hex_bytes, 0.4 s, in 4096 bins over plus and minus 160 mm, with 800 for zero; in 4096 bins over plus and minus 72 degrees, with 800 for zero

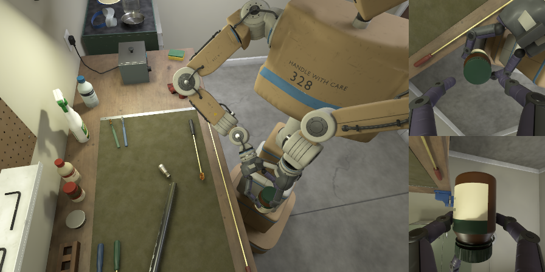R 252 767 296, 41 41 -82, 90 -1 44, 55, tips 0 -39 145, 0 32 146. L 251 685 293, 1 100 -2, 30 1 95, 69, tips 0 43 146, 0 -42 147. Camera 918, 4 81 58, 100 -5 0

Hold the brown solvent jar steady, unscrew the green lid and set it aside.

800800800800800800AF18008008008008008008157FB97680A7F1805723800800800800800800
